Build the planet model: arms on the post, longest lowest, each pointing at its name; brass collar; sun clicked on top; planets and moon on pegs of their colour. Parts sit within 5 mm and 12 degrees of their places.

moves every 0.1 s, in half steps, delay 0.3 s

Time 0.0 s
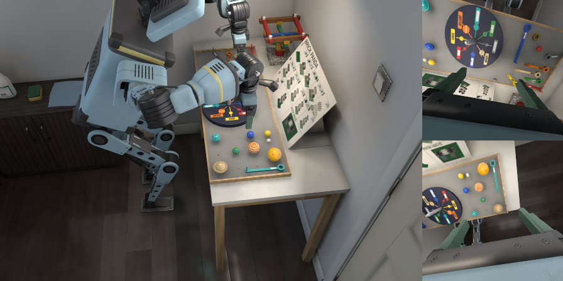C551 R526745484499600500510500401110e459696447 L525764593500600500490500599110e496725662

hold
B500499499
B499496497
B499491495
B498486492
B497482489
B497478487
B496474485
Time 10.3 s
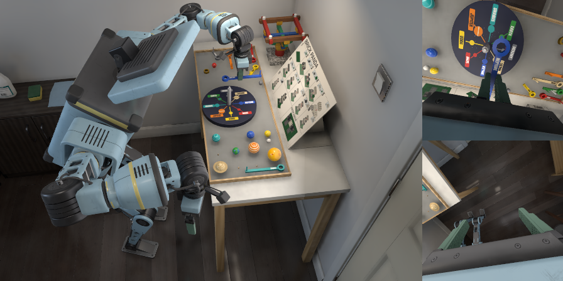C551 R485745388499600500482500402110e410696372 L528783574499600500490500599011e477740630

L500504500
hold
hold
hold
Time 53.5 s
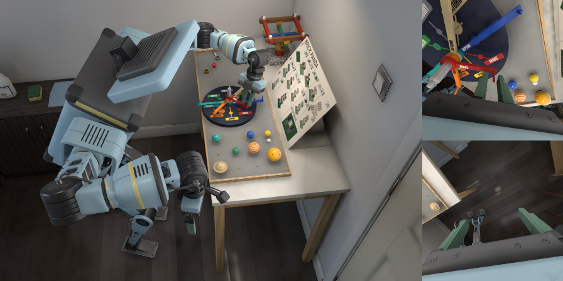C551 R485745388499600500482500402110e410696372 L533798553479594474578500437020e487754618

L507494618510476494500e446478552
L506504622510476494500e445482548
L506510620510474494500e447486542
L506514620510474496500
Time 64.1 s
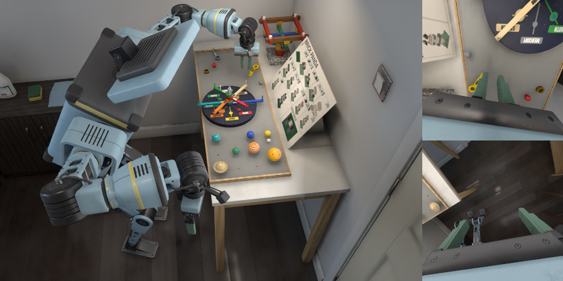C551 R485745388499600500482500402110e410696372 L537799615500600499401500516021e464745639

L519528525502520498500
L508516510
L504508502
hold
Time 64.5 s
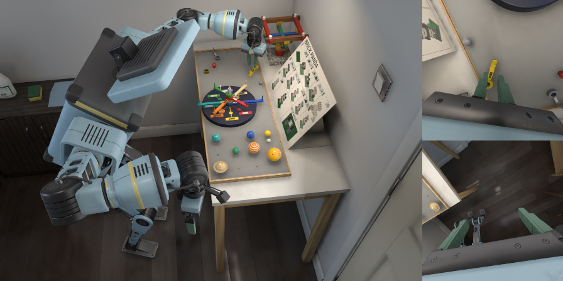C551 R485745388499600500482500402110e410696372 L545808627500600499411500545021e469748635

L500502498500502500500
hold
hold
hold
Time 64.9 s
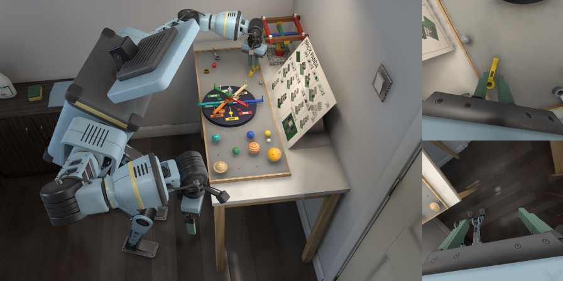C551 R485745388499600500482500402110e410696372 L546809628500600500412500547021e470749634

L500514500
L500530500
L500540500500502500500
L500540500
L498530500
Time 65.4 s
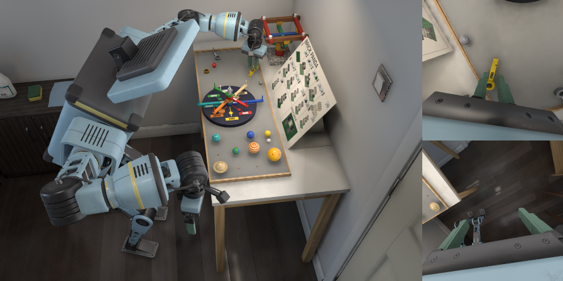C551 R485745388499600500482500402110e410696372 L546811628500600500412500548021e470750634

L498518500
L500508500
hold
L500502500500500500493
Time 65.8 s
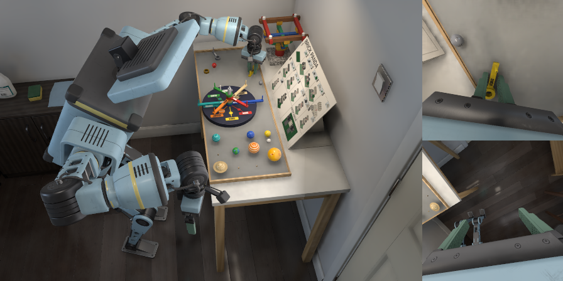C551 R485745388499600500482500402110e410696372 L546819628500600499413500549021e470752633

hold
L500502500500500500494
hold
L500502500500500500496
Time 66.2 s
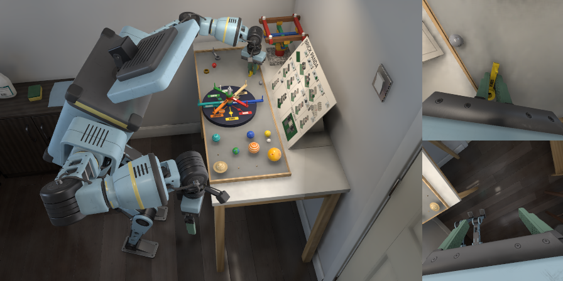C551 R485745388499600500482500402110e410696372 L546819628500600499413500549014e470752633

hold
L500502500500500500496
L500502500500500500504
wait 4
L500476502
L500446502
L502412500
L502390498
